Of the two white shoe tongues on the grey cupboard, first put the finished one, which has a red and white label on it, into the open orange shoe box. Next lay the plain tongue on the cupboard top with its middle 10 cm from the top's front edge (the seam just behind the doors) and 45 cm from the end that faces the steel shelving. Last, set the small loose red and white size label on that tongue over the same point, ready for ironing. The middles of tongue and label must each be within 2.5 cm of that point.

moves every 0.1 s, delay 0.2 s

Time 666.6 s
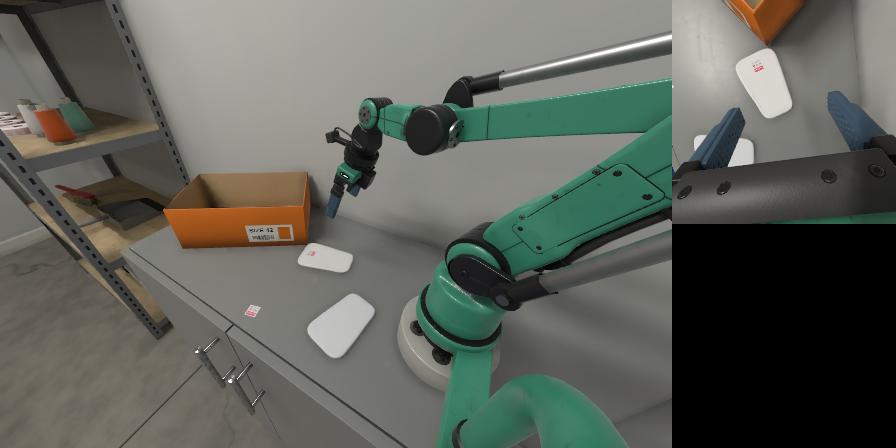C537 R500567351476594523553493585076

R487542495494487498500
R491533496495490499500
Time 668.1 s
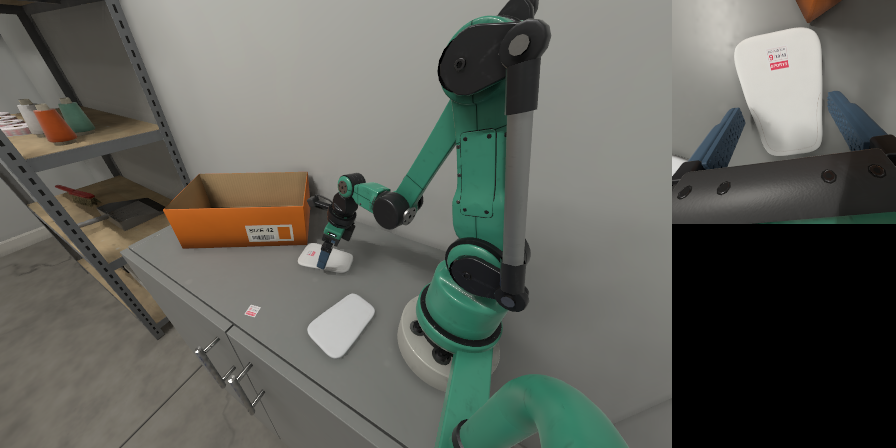C537 R493596348475596509532500595076

hold
hold
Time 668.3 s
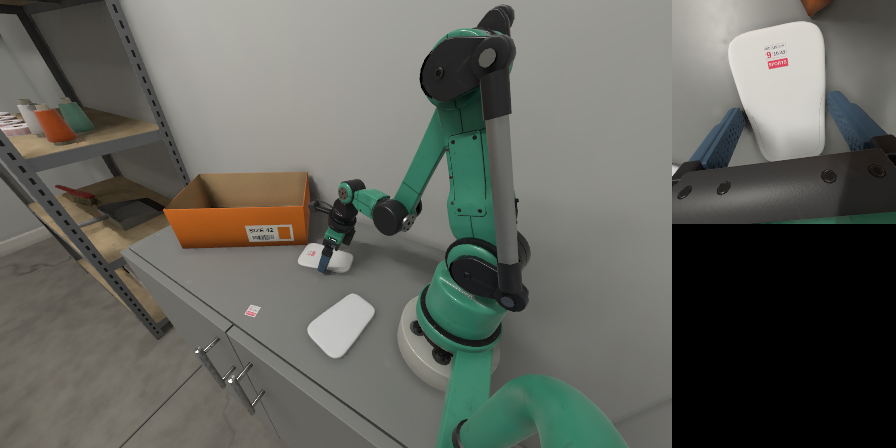C537 R493599348475596509532500595076

R500501500500500500490
R500501500500500500490
R500500500500500500490
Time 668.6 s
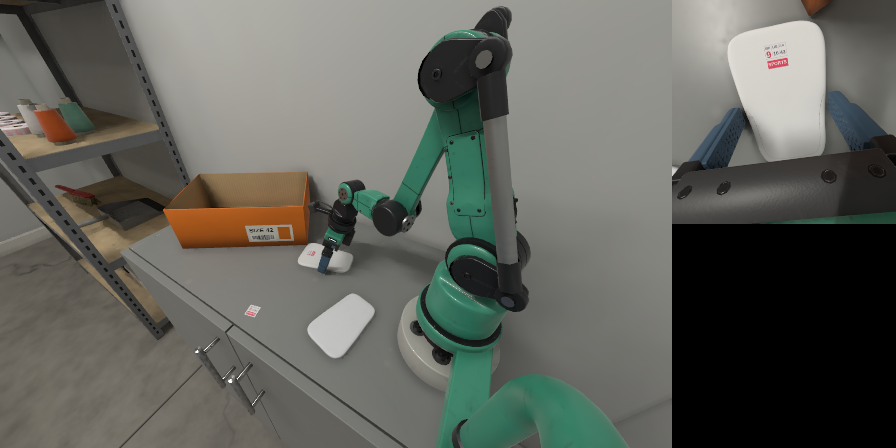C537 R493599348475596509532500595076

hold
R500500500499500500490
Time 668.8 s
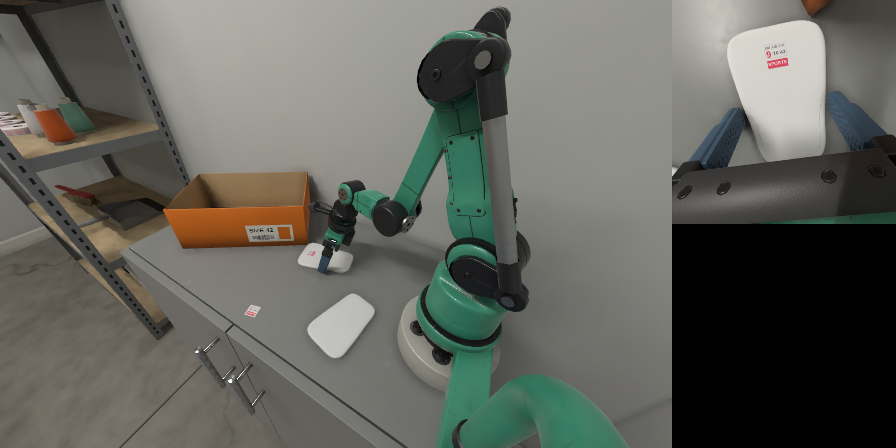C537 R493599348475596509532499595070

R500500500499500500490
R500501500500500500490
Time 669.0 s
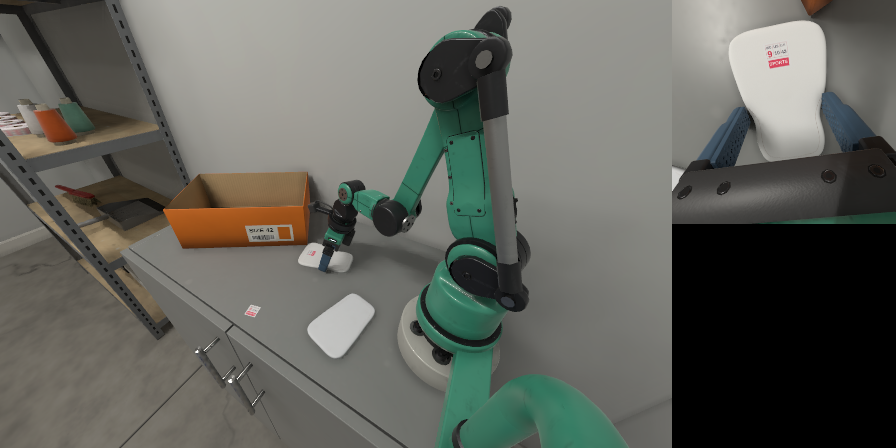C537 R493599348475596509532500595058

R500501500500500500490
R500500500500500500490
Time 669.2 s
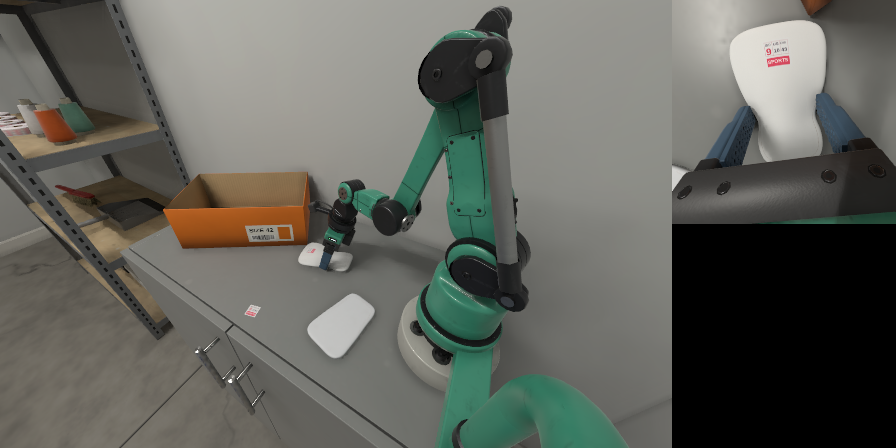C537 R493599348475596508532500595056

R500500500500500500490
R500501500500500500490
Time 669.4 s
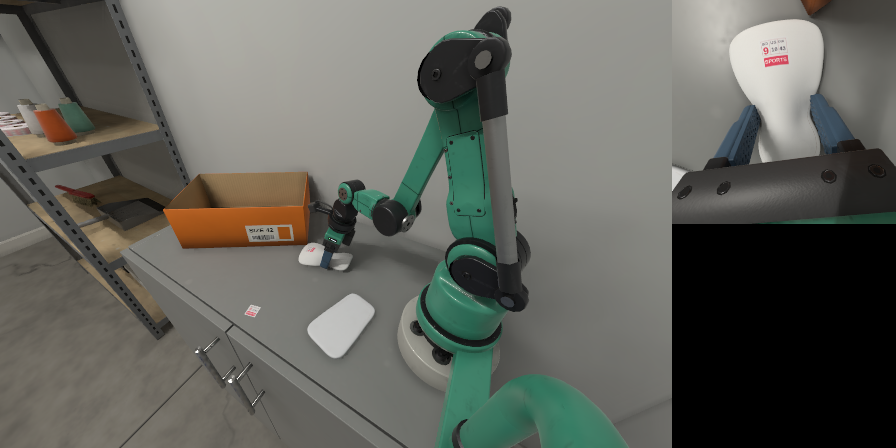C537 R493599348475596508532500595038

R500501500500500500490
R500501500500500500490
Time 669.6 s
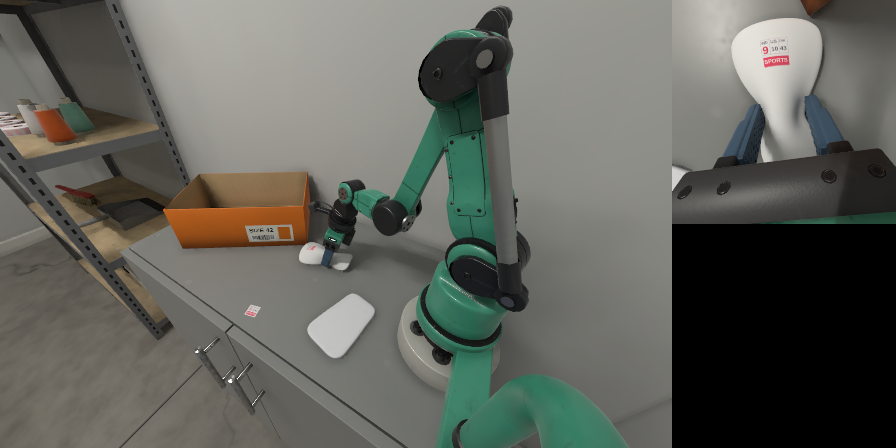C537 R493599348475596509532500595028

R500501500500500500490
R500501500500500500503
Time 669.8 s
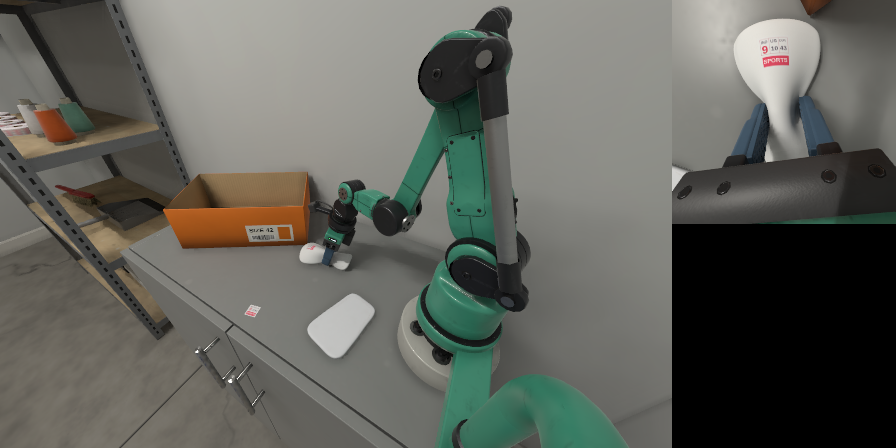C537 R493599348475596509532500595019

hold
R500500500
R500496500
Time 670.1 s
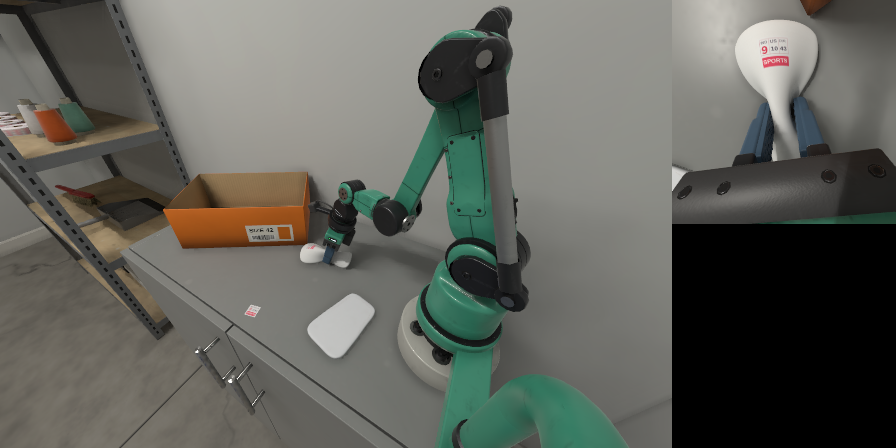C537 R493599348475596509532500595018

R499490500
R499482500
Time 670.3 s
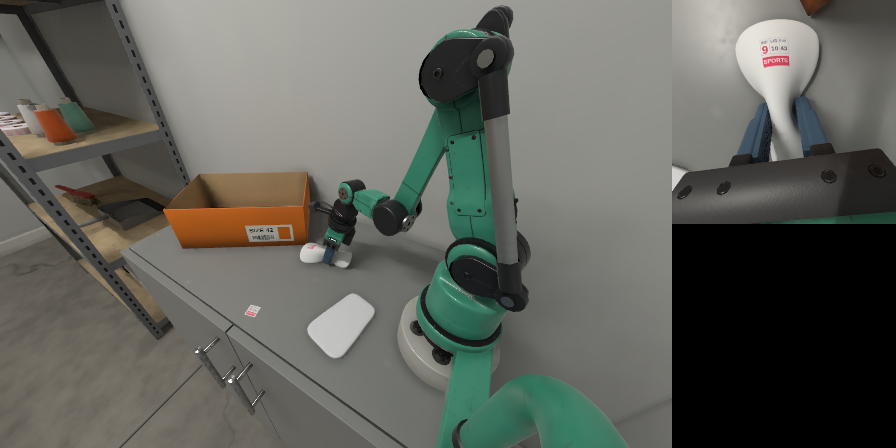C537 R493599348475596509532500595021

R500478500
R500481500
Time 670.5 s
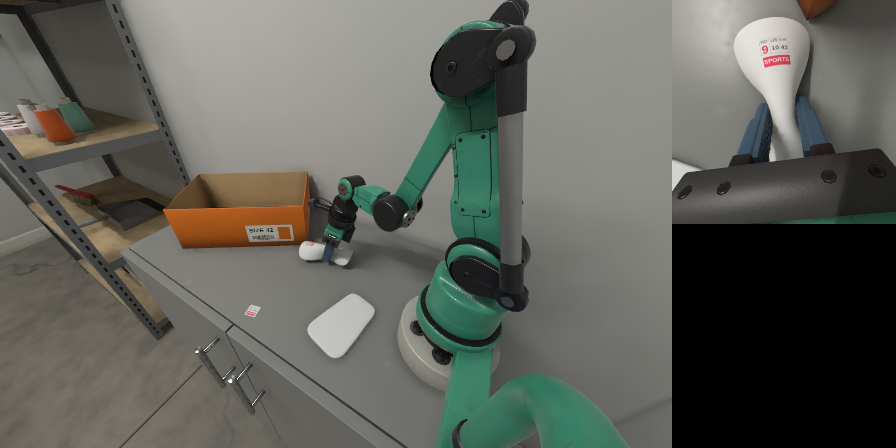C537 R493596348475596509532500595021

R500488500
R500494500
